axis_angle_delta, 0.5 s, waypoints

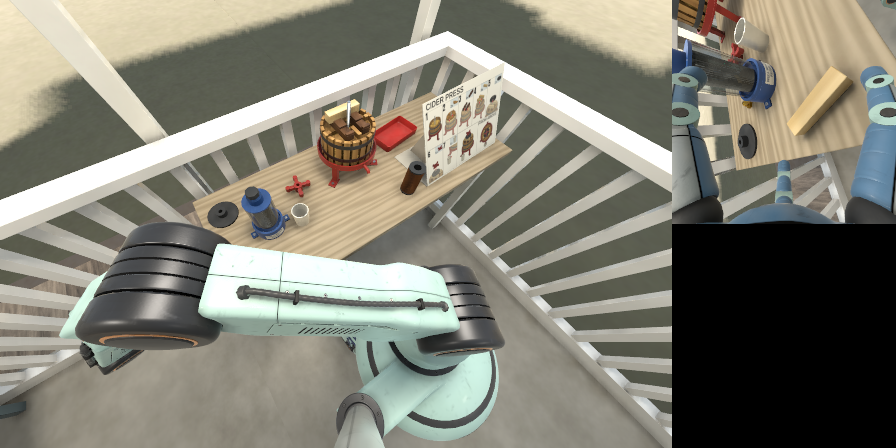R 325 325 103, 32 -75 -57, -23 52 -82, 142, tips 0 -88 143, 76 44 144, -76 44 144. Base. Camera 28 175 714, 39 -25 -89, -54 -84 0

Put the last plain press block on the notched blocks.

position: 1.2 -4.1 -4.8; rotation: 0.51 -0.43 -0.75 0.8; gripper: 14.2; thumb: 0.0 0.0 0.0; index: 0.0 0.0 0.0; middle: 0.0 0.0 0.0
base: 0.0 0.0 0.0
